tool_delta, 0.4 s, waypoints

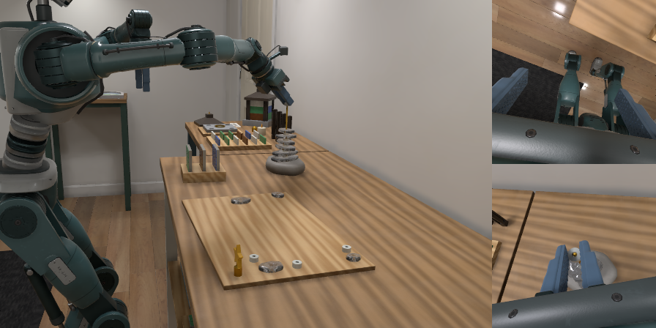R 130 164 1427, 59 71 39, 56 -1 -83, 16. L -336 136 1519, 0 100 0, 40 0 -92, 110. Base. Camera 387, 0 25 97, 100 -2 0

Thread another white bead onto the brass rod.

R460501540500500501485 L500500500 B500500500
